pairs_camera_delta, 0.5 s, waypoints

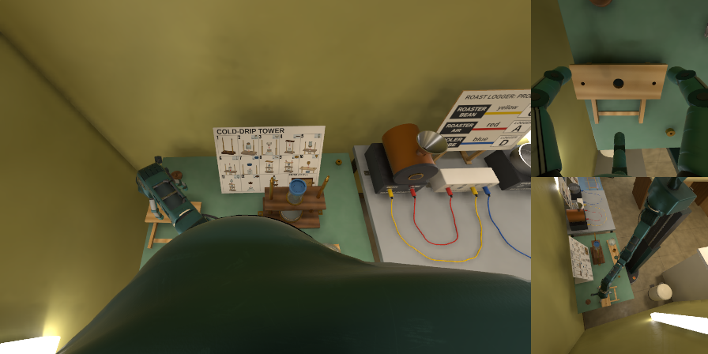R -377 75 874, 0 47 88, 85 46 -25, 137, tips 0 -77 153, 66 38 153, -66 38 153. Base. Camera 1660, 0 -47 -88

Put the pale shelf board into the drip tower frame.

position x=+0 y=+34 z=+62 grip=+1 thumb thumb_x=+0 thumb_y=+0 thumb_z=+0 index index_x=+0 index_y=+0 index_z=+0 middle middle_x=+0 middle_y=+0 middle_z=+0
